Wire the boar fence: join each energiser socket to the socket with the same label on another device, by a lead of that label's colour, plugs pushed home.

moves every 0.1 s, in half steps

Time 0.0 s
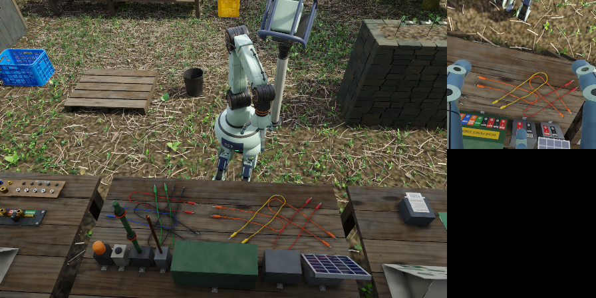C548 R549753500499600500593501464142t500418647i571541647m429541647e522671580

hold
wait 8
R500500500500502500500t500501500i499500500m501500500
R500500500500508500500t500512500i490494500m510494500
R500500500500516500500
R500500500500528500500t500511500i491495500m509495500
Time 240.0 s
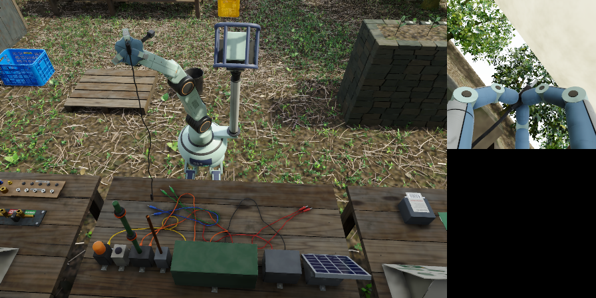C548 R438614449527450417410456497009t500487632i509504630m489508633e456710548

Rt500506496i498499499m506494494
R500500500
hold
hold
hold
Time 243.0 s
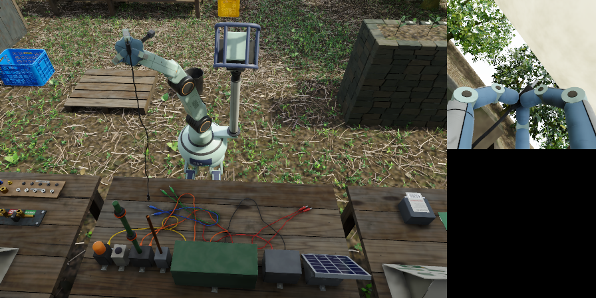C548 R438614449527450418410456497007t500487632i507503628m489508633e456710548

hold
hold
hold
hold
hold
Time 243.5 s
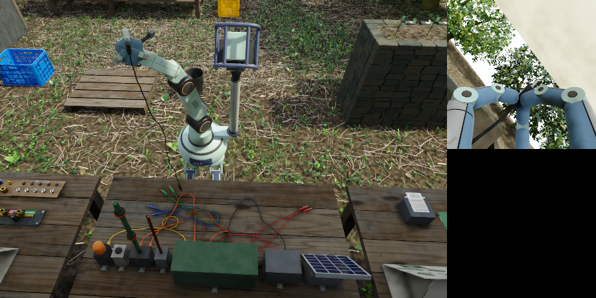C548 R438614450527450418410456497007t500487632i507503628m489508633e456710548

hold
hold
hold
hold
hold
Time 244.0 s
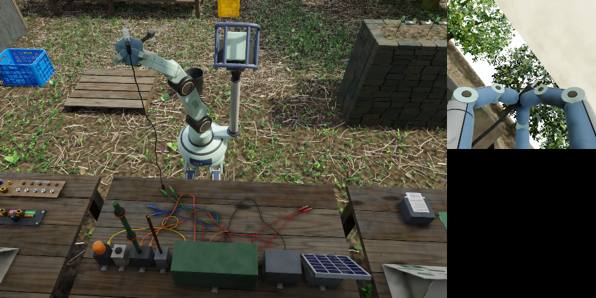C548 R438614450527450418410456497007t500487632i507503628m489508633e456710548

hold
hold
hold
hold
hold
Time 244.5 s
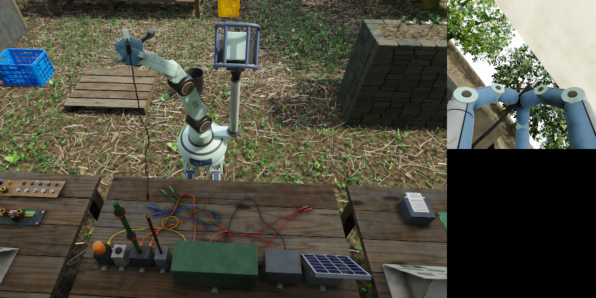C548 R438614450527450418410456497007t500487632i507503628m489508633e456710548

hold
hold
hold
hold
Ri498500500m506496496
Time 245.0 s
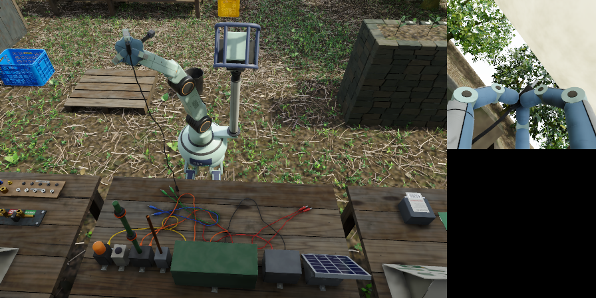C548 R438614450527450418410456497007t500487632i507503628m489508633e456710548

hold
hold
hold
hold
hold
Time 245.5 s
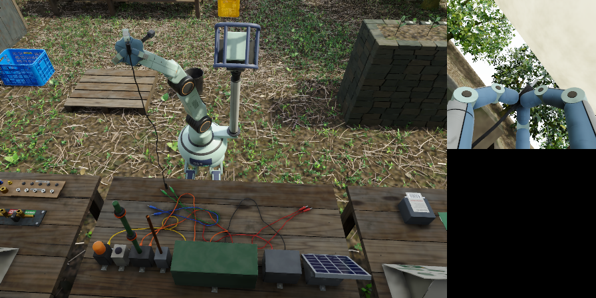C548 R438614450527450418410456497007t500487632i507503628m489509633e456710548

hold
hold
hold
hold
hold
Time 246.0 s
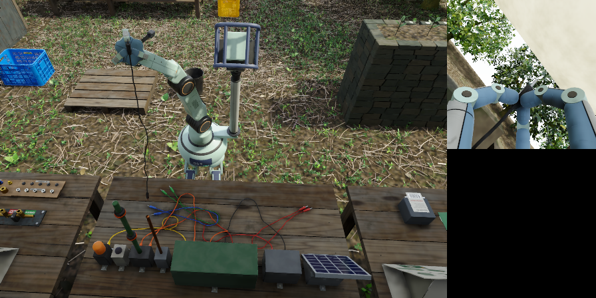C548 R438614450527450418410456497007t500487632i507504628m489509633e456710548

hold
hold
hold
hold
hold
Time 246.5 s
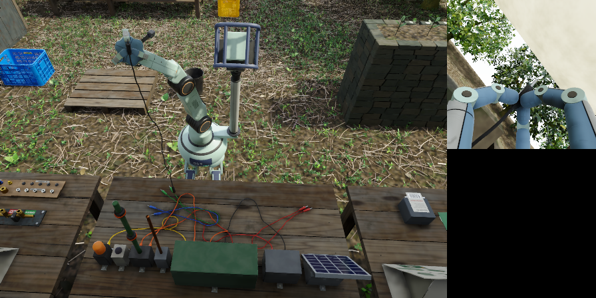C548 R438614450527450418410456497007t500487632i507504628m489509633e456710548

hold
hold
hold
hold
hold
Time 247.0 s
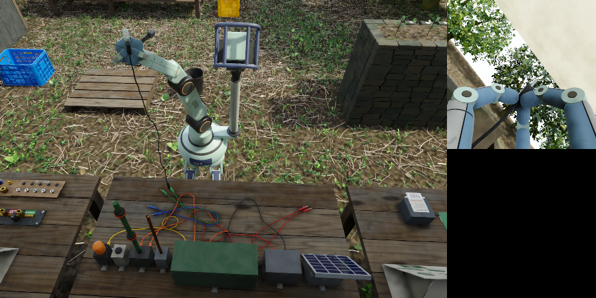C548 R438614450527450418410456497007t500487632i507504628m489509633e456710548

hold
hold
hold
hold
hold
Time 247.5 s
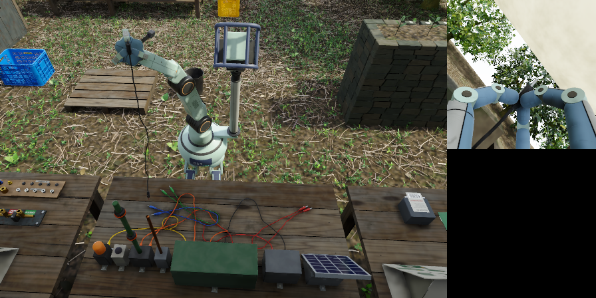C548 R438614450527450418410456497007t500487632i507504628m490509633e456710548

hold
Rt500505497i499499500m505494496
hold
hold
hold
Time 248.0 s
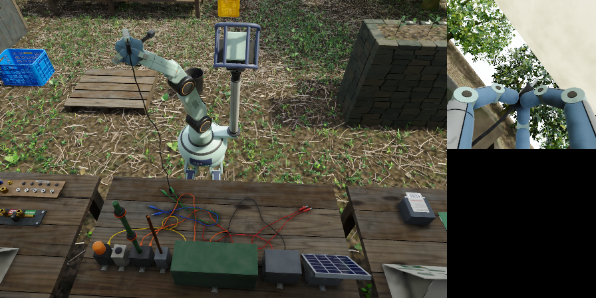C548 R438614450527450418410456497007t500487632i507503628m489509633e456710548

hold
hold
hold
hold
hold
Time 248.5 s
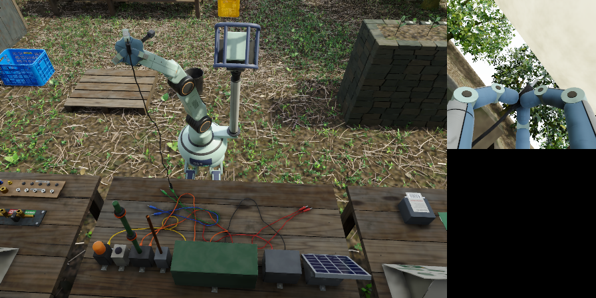C548 R438614450527450418410456497007t500487632i507503628m489509633e456710548

hold
hold
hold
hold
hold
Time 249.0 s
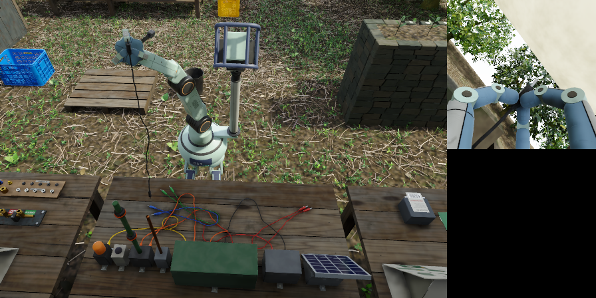C548 R438614450527450418410456497007t500487632i507503628m489509633e456710548

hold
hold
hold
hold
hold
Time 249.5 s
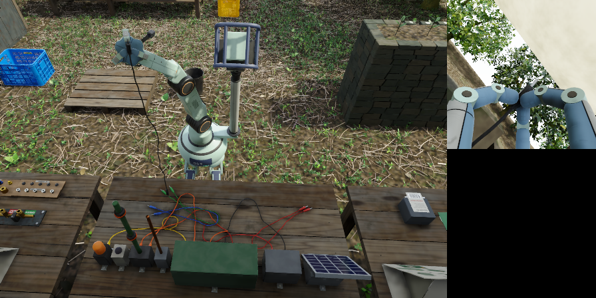C548 R438614450527450418410456497007t500487632i507503628m489509633e456710548

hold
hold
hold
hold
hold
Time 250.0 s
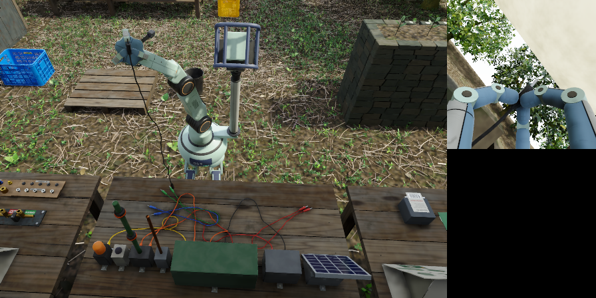C548 R438614450527450418410456497007t500487632i507503628m489509633e456710548

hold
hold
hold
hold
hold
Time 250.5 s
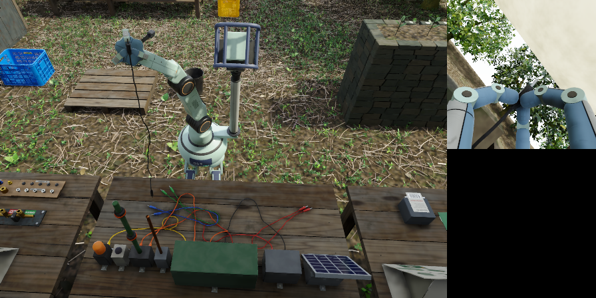C548 R438614450527450418410456497007t500487632i507503628m489509633e456710548

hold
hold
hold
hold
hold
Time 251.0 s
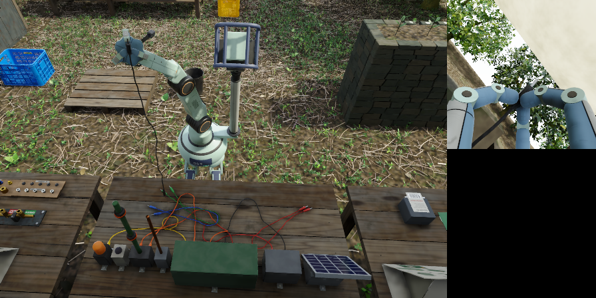C548 R438614450527450418410456497007t500487632i507503628m489509633e456710548

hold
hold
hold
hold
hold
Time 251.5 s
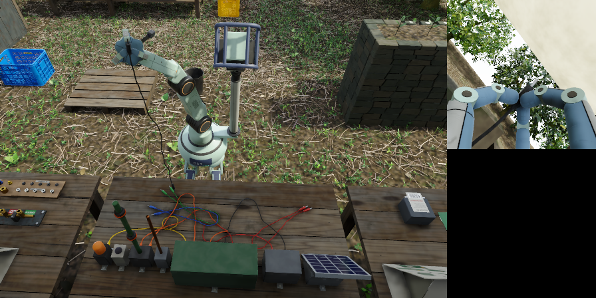C548 R438614450527450418410456497007t500487632i507503628m489509633e456710548

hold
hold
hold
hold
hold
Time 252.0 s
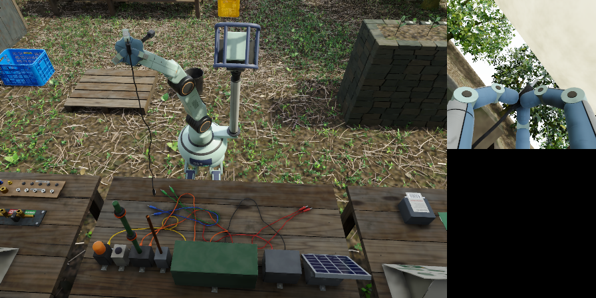C548 R438614450527450418410456497007t500487632i507503628m489509633e456710548

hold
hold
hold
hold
Ri500498500m504493496
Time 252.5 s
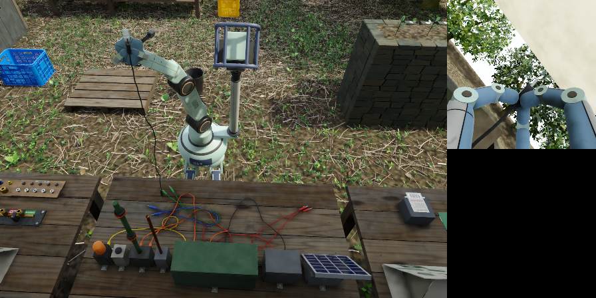C548 R438614450527450418410456497007t500487632i507503628m489509633e456710548

hold
hold
hold
hold
hold
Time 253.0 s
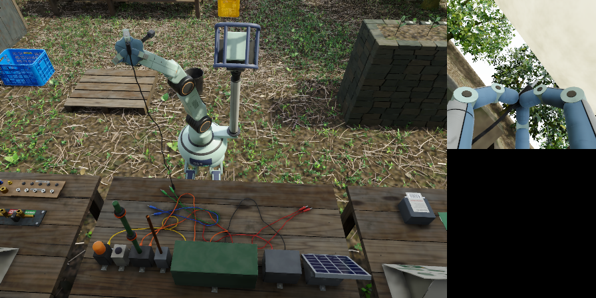C548 R438614450527450418410456497007t500487632i507502628m489508633e456710548

hold
hold
hold
hold
hold
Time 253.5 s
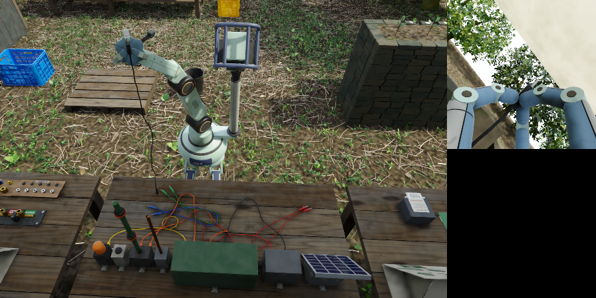C548 R438614450527450418410456497007t500487632i507502628m489508633e456710548

hold
hold
hold
Ri499501500
hold
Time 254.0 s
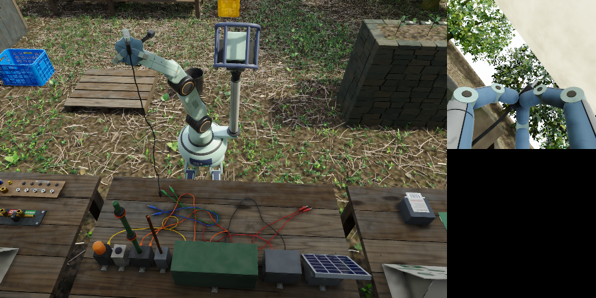C548 R438614450527450418410456497007t500487632i507502628m489508633e456710548

hold
hold
hold
hold
hold
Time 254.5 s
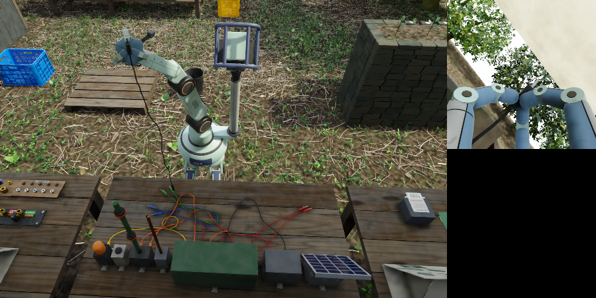C548 R438614450527450418410456497007t500487632i506503628m489508633e456710548

hold
hold
hold
hold
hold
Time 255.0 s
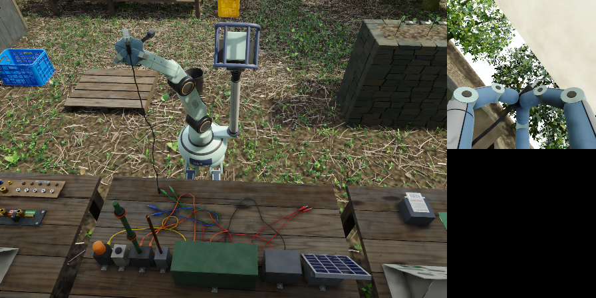C548 R438614450527450418410456497007t500487632i506503628m489508633e456710548

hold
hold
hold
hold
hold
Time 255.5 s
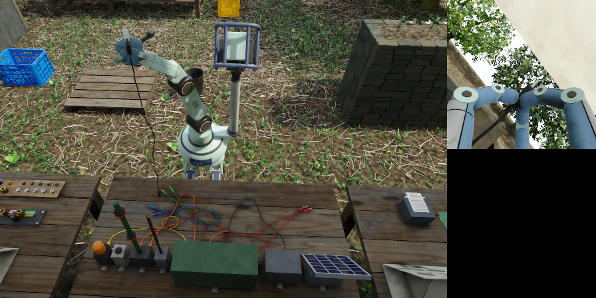C548 R438614450527450418410456497007t500487632i506503628m489508633e456710548

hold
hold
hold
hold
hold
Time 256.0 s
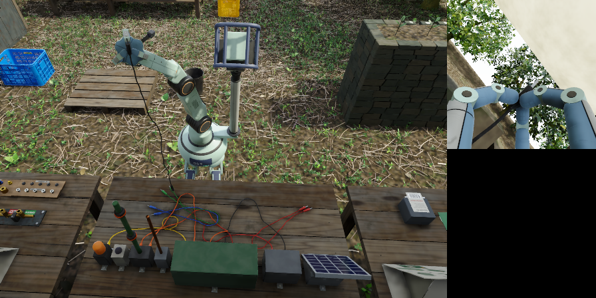C548 R438614450527450418410456497007t500487632i506503628m489508633e456710548

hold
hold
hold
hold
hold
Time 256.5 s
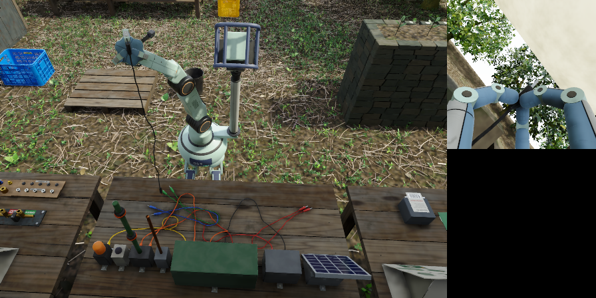C548 R438614450527450418410456497007t500487632i506503628m489508633e456710548

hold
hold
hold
Ri500500501m505494495
hold
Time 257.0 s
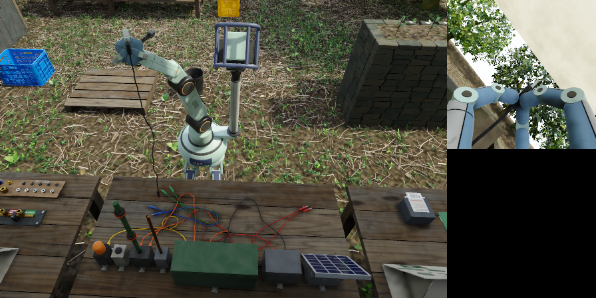C548 R438614450527450418410456497007t500487632i506503628m489508633e456710548

hold
hold
hold
hold
hold
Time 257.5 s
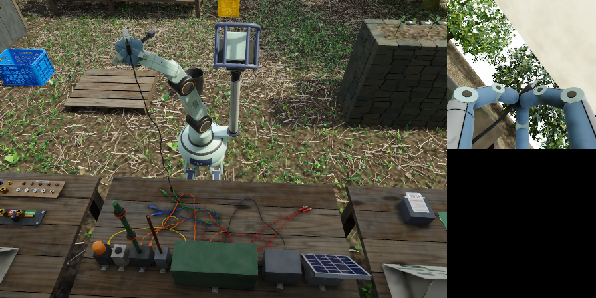C548 R438614450527450418410456497007t500487632i507503628m489508633e456710548

hold
hold
hold
hold
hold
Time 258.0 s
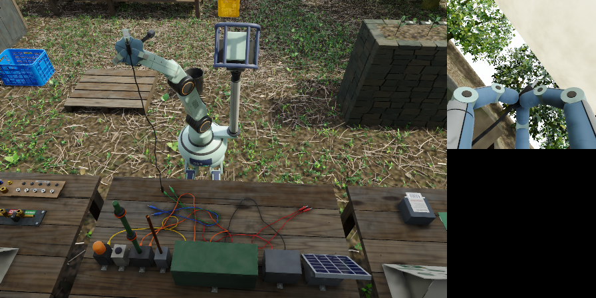C548 R438614450527450418410456497007t500487632i507503628m489508633e456710548

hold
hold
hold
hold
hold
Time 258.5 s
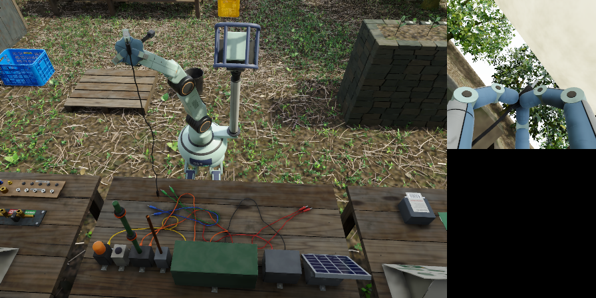C548 R438614450527450418410456497007t500487632i507503628m489508633e456710548

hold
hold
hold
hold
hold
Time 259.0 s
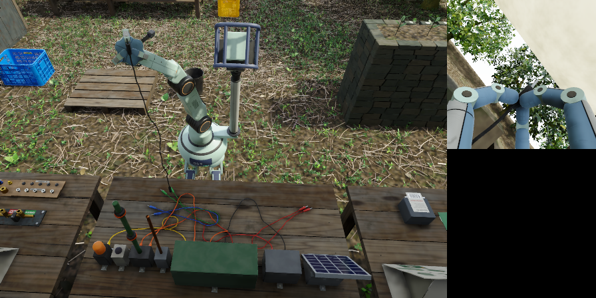C548 R438614450527450418410456497007t500487632i507503628m489508633e456710548

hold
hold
B500501500
B500504500
B500508500
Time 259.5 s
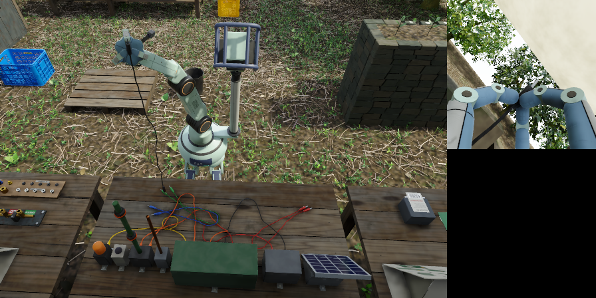C548 R438614449527450418410456497007t500487632i507503628m489508633e456710548

B500513500
B500517500
B500521500
B500525500
B500529500
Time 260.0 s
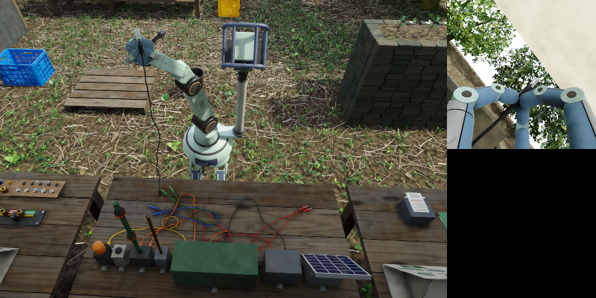C548 R448614449527450418410456497007t500487632i507503628m489508633e466710548

B499532500
B499534499
B500535499
B500537500
B500537500
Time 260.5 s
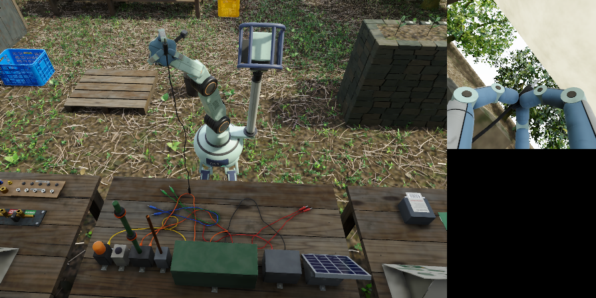C548 R467614449527450417410456497007t500487632i507503628m489508633e485710547

B500537500
B500536500
B499535500
B499534500
B500531500
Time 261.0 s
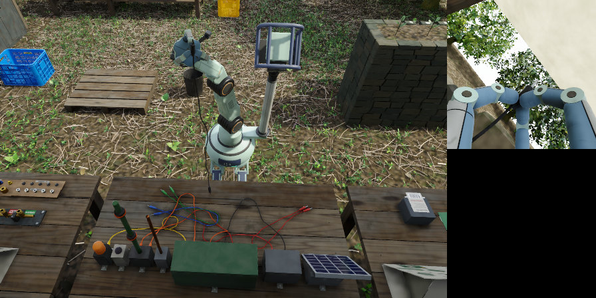C548 R485614448527450417410456497007t500487632i507503628m489508633e504710547

B500528500
B500525499
B500521499
B500517500
B500513500
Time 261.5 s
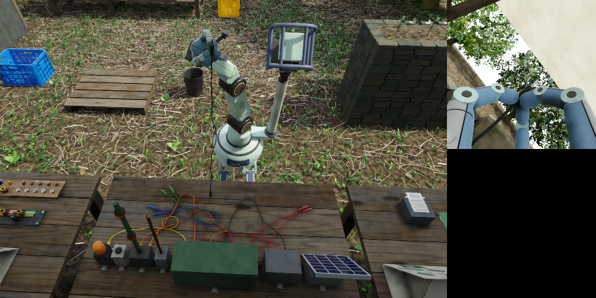C548 R500614448527450417410456497007t500487632i507503628m489508633e517710547

B500508500
hold
hold
hold
hold
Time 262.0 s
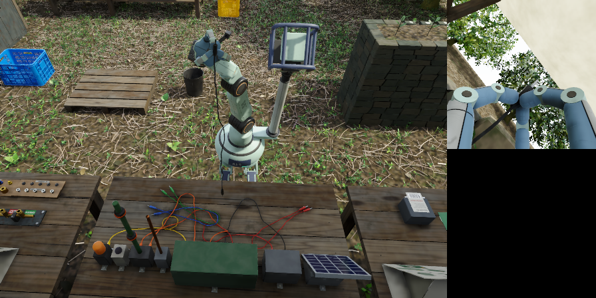C548 R501614448527450417410456497007t500487632i507503628m489508633e519710546

Rt500506496i501500502
hold
hold
hold
hold
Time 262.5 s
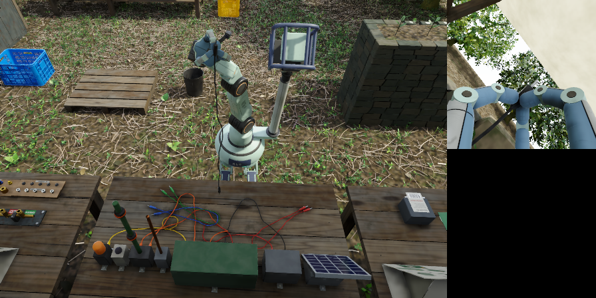C548 R501614448527450417410456497007t500487632i507503628m489508633e519710546

hold
hold
hold
hold
R528510502504492501500
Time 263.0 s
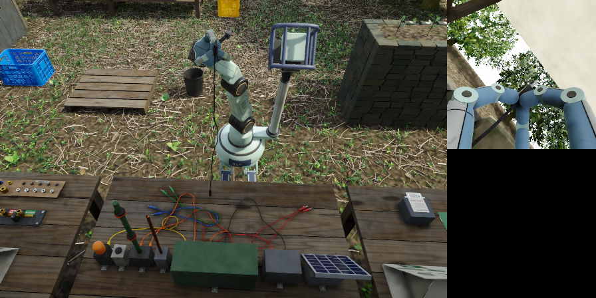C548 R501614448527450417410456497007t500487632i507503628m489508633e519710546

R558520505509482502500
R582526508510476504500i500499501m506494495
R591530508510472504500t499507495i499499500m507493494
R597534508512470505500i498498499m508493493
R598534506510470507500t499508494
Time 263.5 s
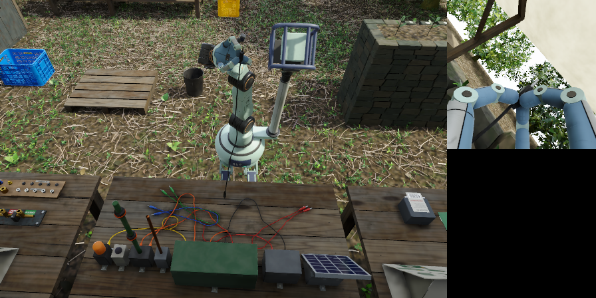C548 R523622450546458422415455474007t500487632i507503628m489508633e528707553

R598532506510468507500
R597534508512468508500
R595534506510470510500
R598534506510470510500
R598532506510470510500
